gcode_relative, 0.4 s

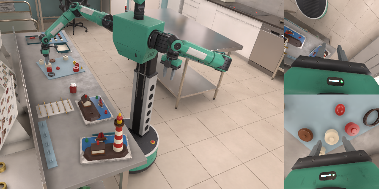R 352 -746 66, 0 1 -100, 64 76 1, 71. L 306 449 411, 0 -2 -100, 1 100 -2, 40. Base. Camera 1384 1017 1085, -68 -47 -56, -61 78 10

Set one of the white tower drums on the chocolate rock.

T1 G91 G1 X0.0 Y0.3 Z-30.8
